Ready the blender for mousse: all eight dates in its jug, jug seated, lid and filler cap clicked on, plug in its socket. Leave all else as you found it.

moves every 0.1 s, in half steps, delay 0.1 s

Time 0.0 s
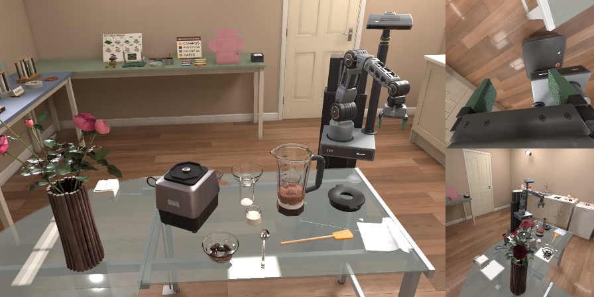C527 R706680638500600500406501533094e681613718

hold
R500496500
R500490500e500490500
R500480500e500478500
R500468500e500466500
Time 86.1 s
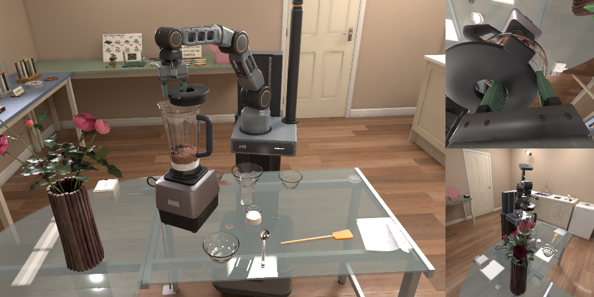C527 R459601547501600500406501466054e515568610

R466512489
R481510493
R491508495
R498504498
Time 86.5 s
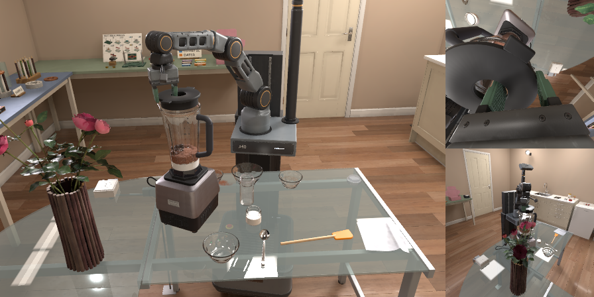C527 R452604545501600500406500466054e508573606

hold
hold
hold
hold
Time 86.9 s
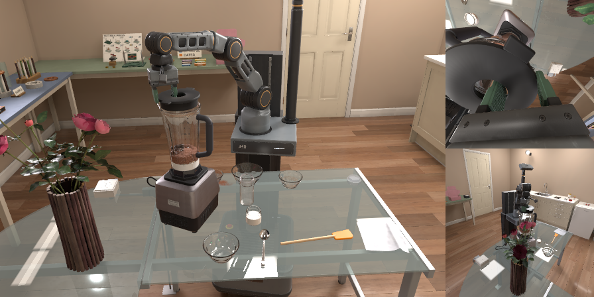C527 R452604545500600500406500466054e508573606

hold
hold
hold
hold
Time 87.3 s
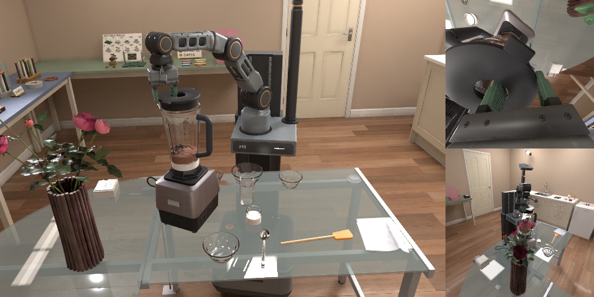C527 R452604545500600500406500466054e508573606

hold
R500500500
R500506500
R500510500
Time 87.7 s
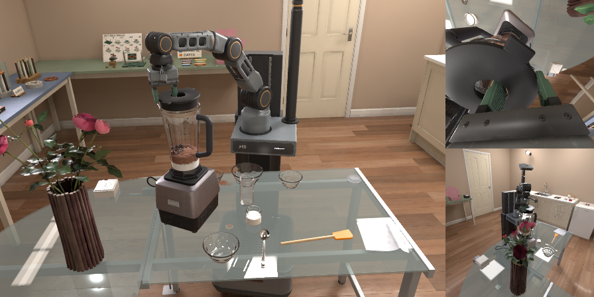C527 R452605545500600500406500466054e508573606

R500510500
R500510500
R500500500
hold
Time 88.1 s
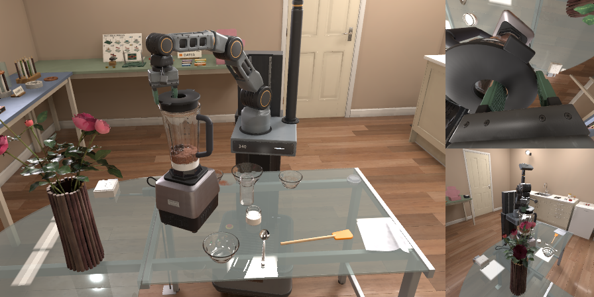C527 R452605545500600499406500466054e509573606

hold
hold
hold
hold
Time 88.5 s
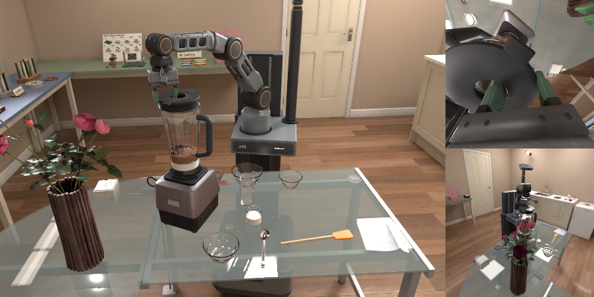C527 R452605545500600500406500466054e508573606

hold
hold
hold
hold
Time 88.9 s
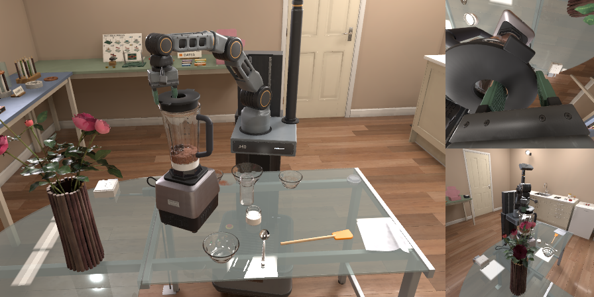C527 R452605545500600500406500466054e508573606

hold
hold
hold
hold
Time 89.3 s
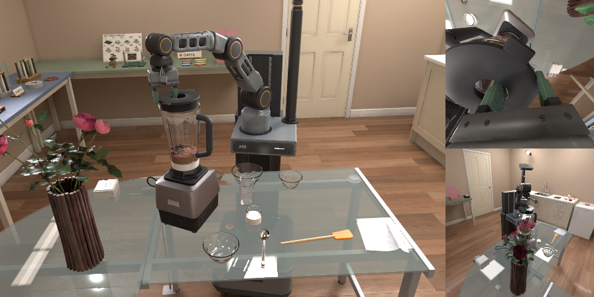C527 R452605545500600500406500466054e508573606

R503498504
R505496505
hold
hold
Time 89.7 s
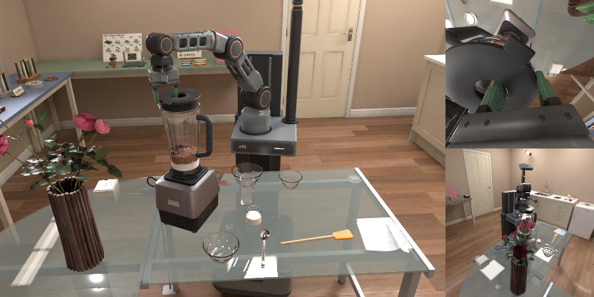C527 R453605546500600500406500466054e509573606

hold
hold
hold
R500502500
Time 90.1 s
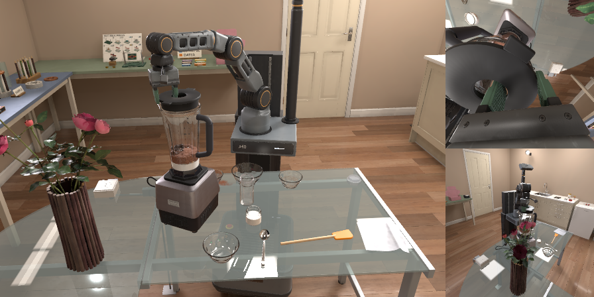C527 R453605546500600500406500466054e509572606

R500506500
R500510500
R502510502
R502512500
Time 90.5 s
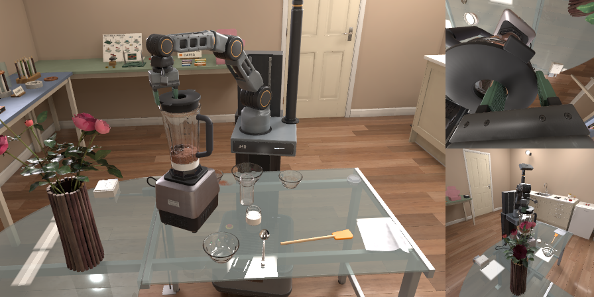C527 R453607546500600500406500466054e509572607

R500510500
R500510500
R500510502
R500510500
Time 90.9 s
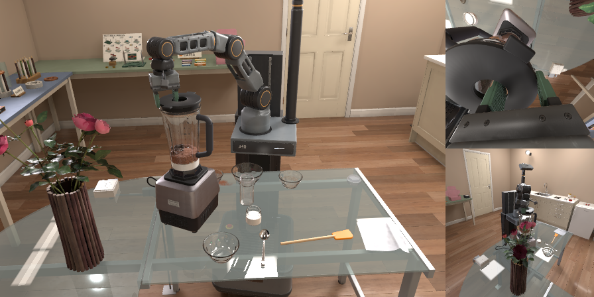C527 R453609546501600500406500466054e510572607

R500510500
R500512500
R500510500
R500510500
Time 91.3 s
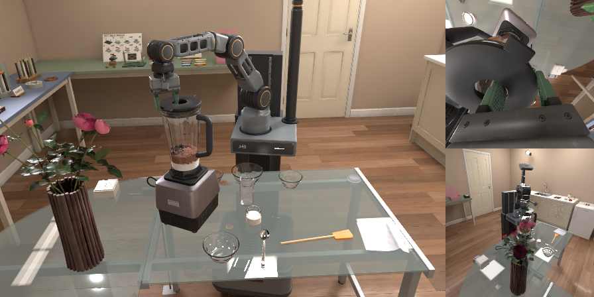C527 R453612546500600500406500466054e510572607

R500510500
R500510502
R500500500
hold
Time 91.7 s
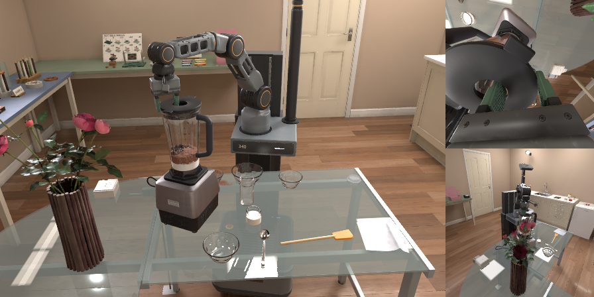C527 R453613545500600500406500466054e510571607

hold
hold
hold
hold
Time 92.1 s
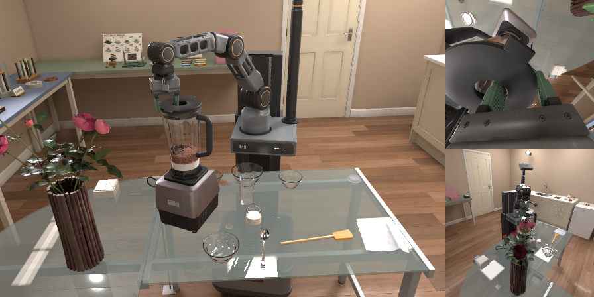C527 R453613545500600500406500466054e510571607

hold
hold
hold
R500502500
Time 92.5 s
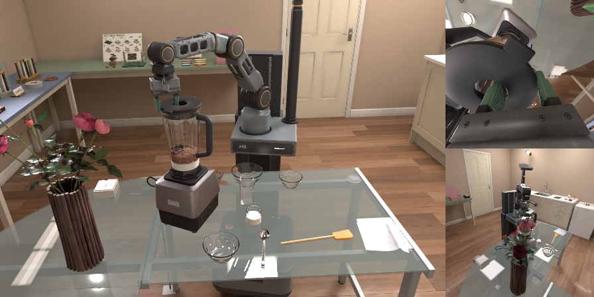C527 R453613545500600500406500466054e510571607

R500506502
R500510502
R500514500
R500520500
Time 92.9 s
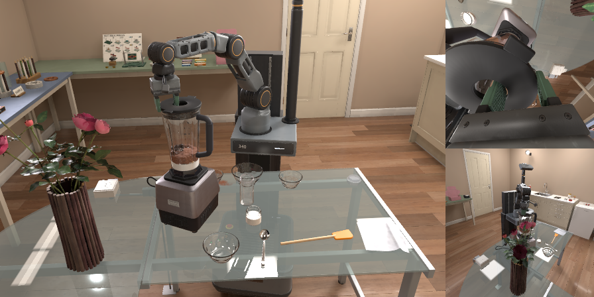C527 R453613546500600500406500466054e510571607

hold
R500522500
R500522500500500500500
hold
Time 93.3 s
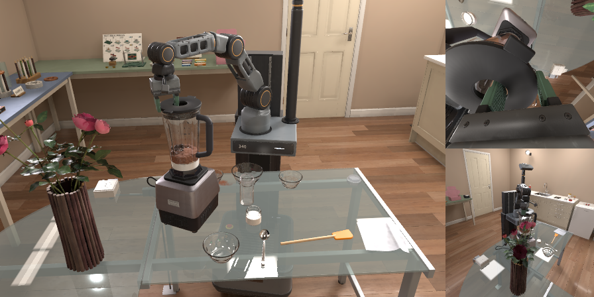C527 R453613546501600500406501466054e510571607

hold
hold
R500524500
hold
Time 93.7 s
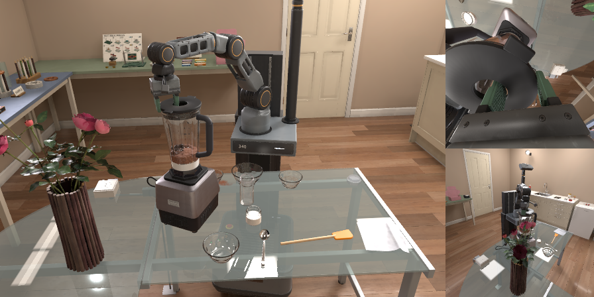C527 R453613546501600500406501466054e510572607

R500528500
R500530500
hold
R500532502
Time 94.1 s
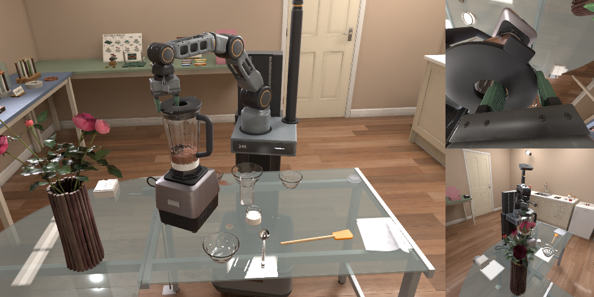C527 R453613545501600500406501466054e510572607

hold
hold
hold
hold
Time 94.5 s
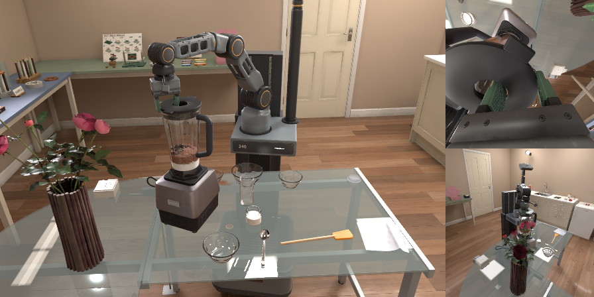C527 R453613546500600500406500466054e510571607

R500530500
R500526500
R500520500
R500514502
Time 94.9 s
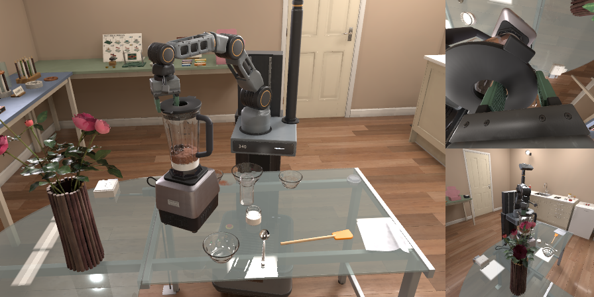C527 R453613545500600500406500466054e510572607

R500508502
R500502502
R500500502
R500498502
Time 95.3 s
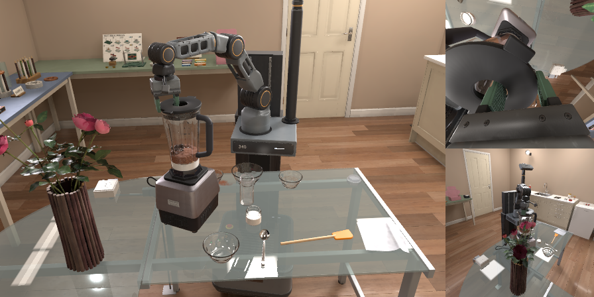C527 R453613545499600500406499466054e510571608

hold
R500498502
hold
hold
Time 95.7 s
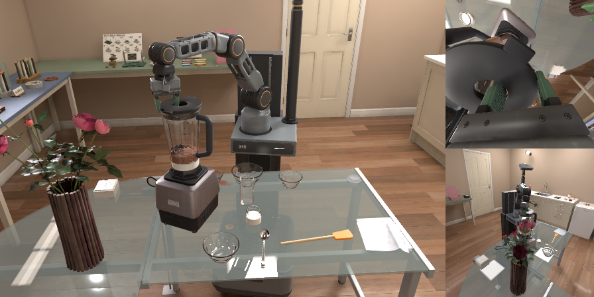C527 R453613545499600500406499466054e511571608

hold
hold
hold
hold
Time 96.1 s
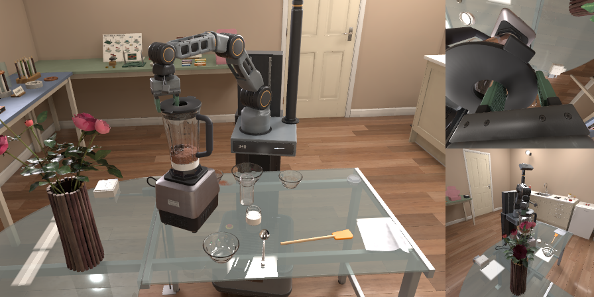C527 R453613545499600500406499466054e511571608

hold
hold
hold
hold
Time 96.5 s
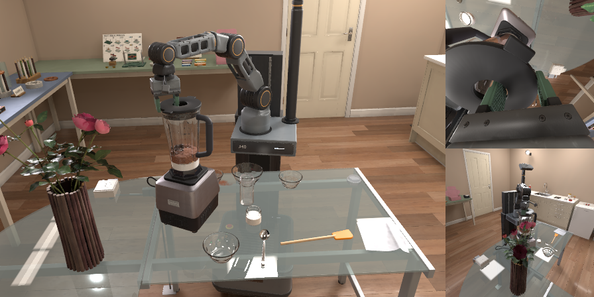C527 R453613545499600500406499466054e510571608

hold
hold
hold
hold
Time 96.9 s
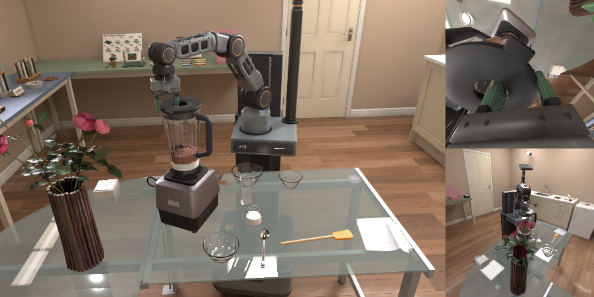C527 R453613545499600500406499466054e510571608

hold
hold
hold
hold
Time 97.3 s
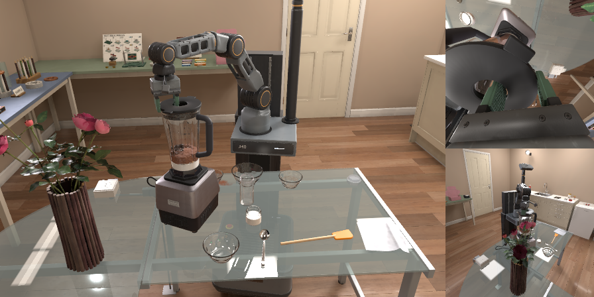C527 R453613545499600500406499466054e510571608

hold
hold
hold
hold
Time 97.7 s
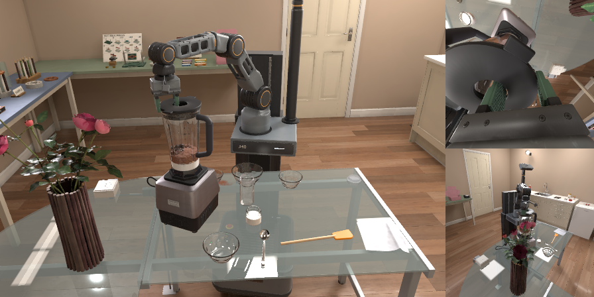C527 R453613545499600500406499466054e510571608

hold
hold
hold
hold
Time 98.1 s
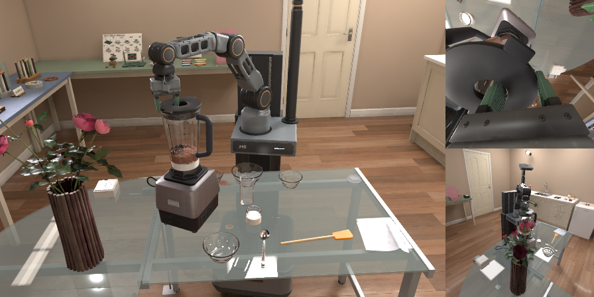C527 R453613545499600500406499466054e510571608

hold
hold
hold
hold
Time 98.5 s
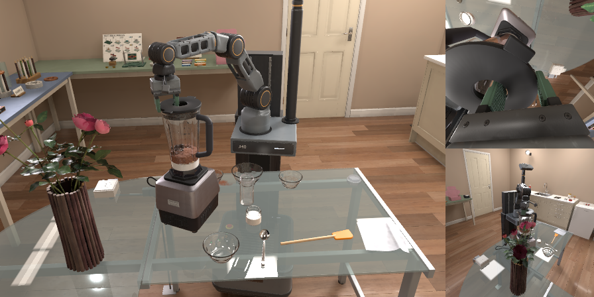C527 R453613545499600500406499466054e510571608

hold
R500498500502500498518
hold
hold
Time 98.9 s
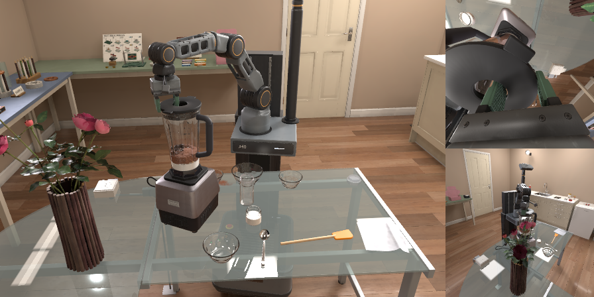C527 R453613545499600500406499466054e510571608

R500498502
hold
hold
R500502500500500498500
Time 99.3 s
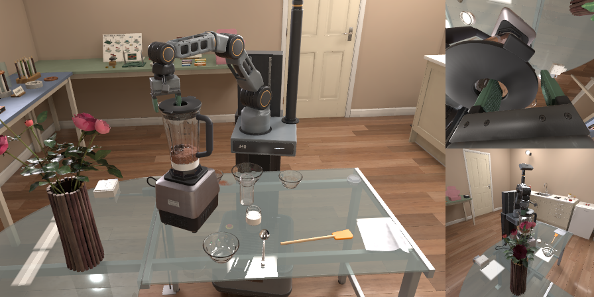C527 R453613546500600500406500466072e510571607

hold
R500500500
hold
hold
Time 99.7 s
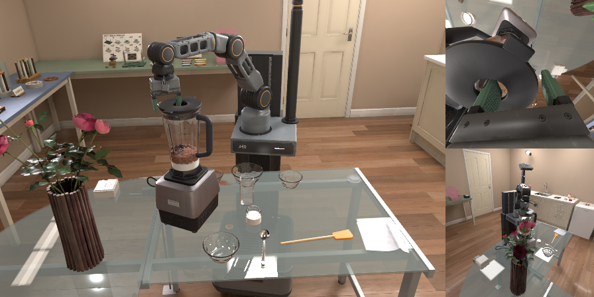C527 R453613546500600500406500466072e510571607

hold
hold
hold
R500492500
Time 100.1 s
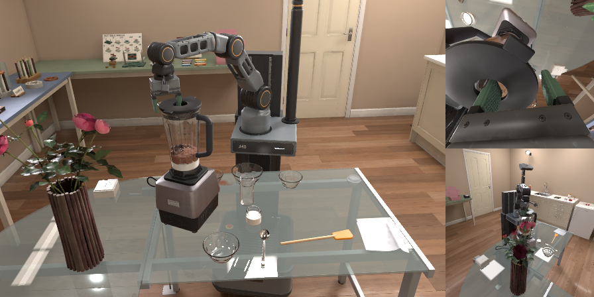C527 R453613546500600500406500466072e510571607

R502482500
R512470500500496502500
R529466502501492504500
R549468503499486508500
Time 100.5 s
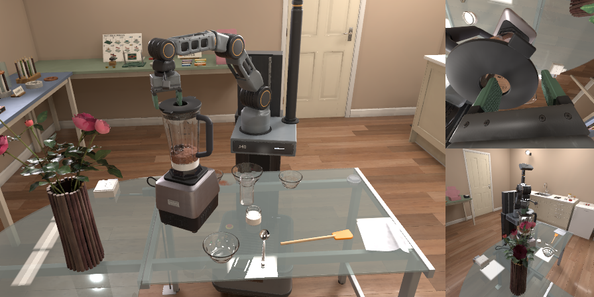C527 R454609546499600500407499464072e510571607

R570478505498482512512
R590490508498476514500
R605502510498472516500
R609512514499470518500
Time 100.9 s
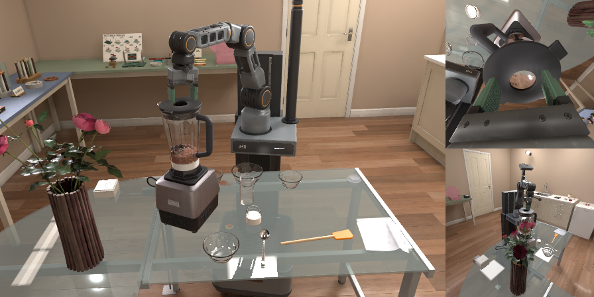C527 R470605547491600498413491451072e522564615

R610518516499468518500
R606524518498470516500
R602528521498470516500
R601534523498470516500
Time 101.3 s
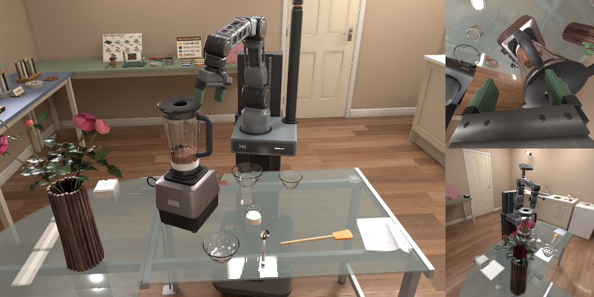C527 R492609550478597493428479434084e536558629

R599536523498470516500
R593538524498472514500
R588538523498472514500
R591542525498472516500
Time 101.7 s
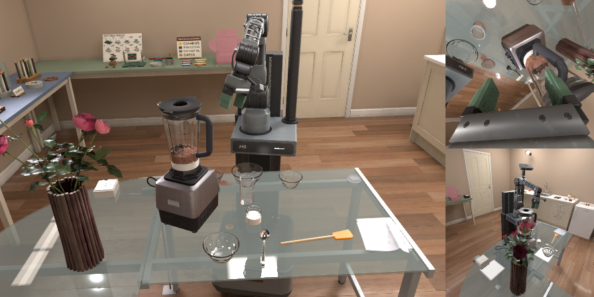C527 R513617555468594486446470421084e542557643

R593544526498472516500
R593548528498470516500
R591550528498470514500
R589552529500470516500
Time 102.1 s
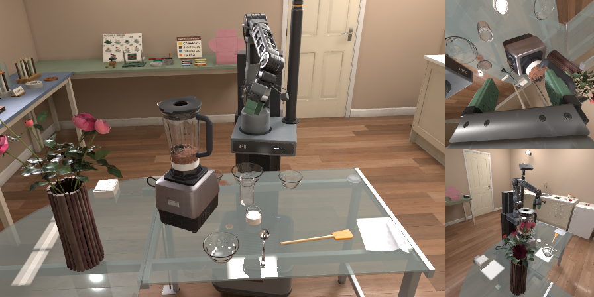C527 R534628562460588476471463412084e539558653

R589554529500472516500
R592558530498470516500
R590558531498470516500
R586556531498470516500
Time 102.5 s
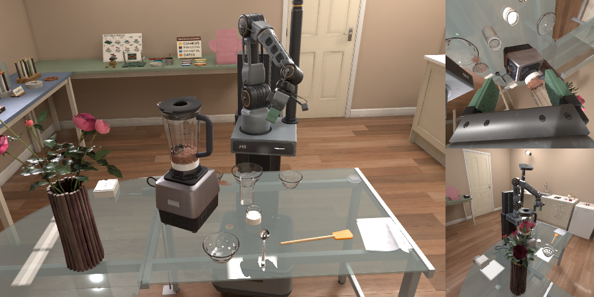C527 R553639568455583466496460409084e536557648

R583556530498472516500
R581558530500472516500
R584560532500472516500
R586562531498472516500
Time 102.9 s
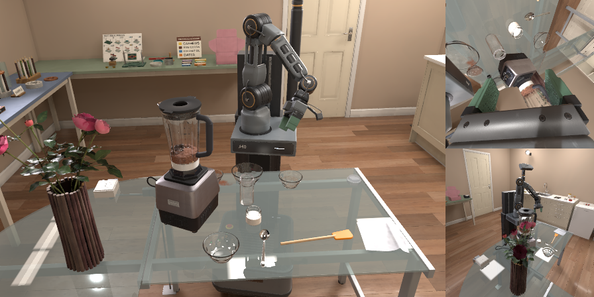C527 R571651575453576455520460411084e545557637

R586562533498470516500
R586564533498470516500
R586564533498470516500
R586566531499470518500
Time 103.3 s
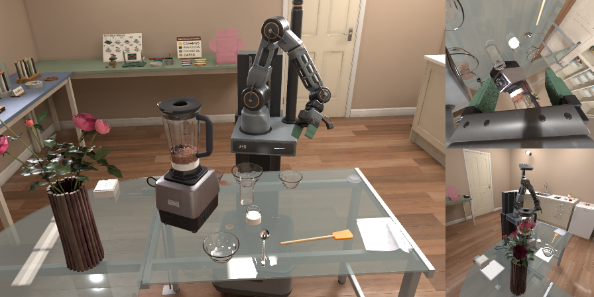C527 R586663581455570445541462417084e559560631

R584566532499472518500
R580564532498472516500
R578562533500472516500
R580566532500472516500
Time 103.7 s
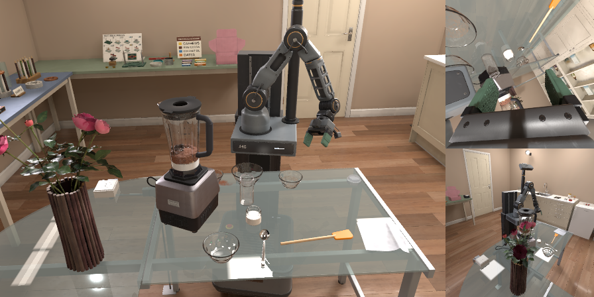C527 R603676588459564435562467428084e581569630

R584568534498472516500
R584570536498470516500
R585570538499470518500
R584570536499470518500
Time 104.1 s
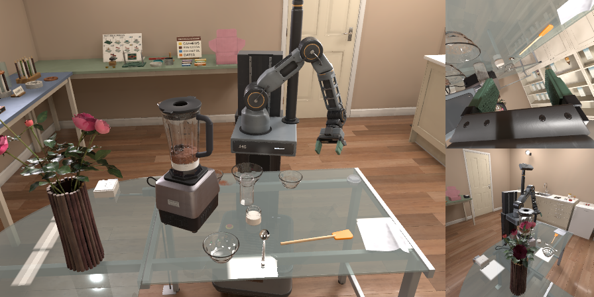C527 R623692597466558426581477446084e603587636

R582568534498470516500
R580570536498470516500
R581570538498470516500
R580566536498472516500
